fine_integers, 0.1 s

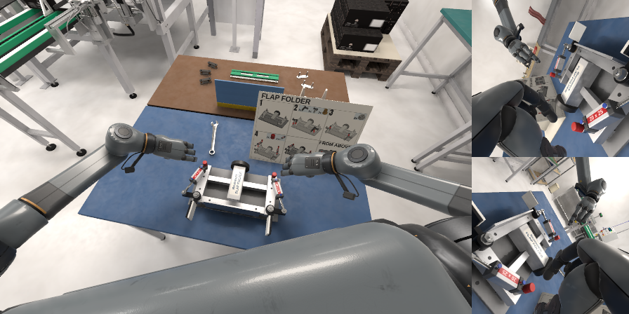R 370 -265 167, 37 3 -93, 26 96 13, 19, tips 17 21 124, 26 71 125, 6 43 75, -13 40 66. L 514 80 165, 37 -36 -86, 44 88 -18, 20, tips 17 -21 124, 26 -72 125, 6 -44 75, -13 -40 66. Base. Head -12 58. Camera 118 -15 744, 52 -11 -85, -21 -98 0
37014,-26453,16703,3976,27442,1138,1918,1659,2136,12374,2569,7075,12479,560,4333,7497,-1310,4009,6646,51440,7989,16546,5526,26030,-3901,2018,1689,-2108,12395,2577,-7158,12455,560,-4393,7473,-1313,-4043,6634,0,0,0,-2104,10124

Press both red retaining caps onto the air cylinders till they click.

33692,-29727,17101,3982,27434,1067,1962,1672,2163,12351,2583,7108,12499,560,4334,7508,-1326,4028,6627,51202,12561,16969,5537,26038,-3934,2014,1612,-2153,12319,2574,-7202,12466,560,-4394,7484,-1327,-4030,6581,1,-6,1,-2098,10124
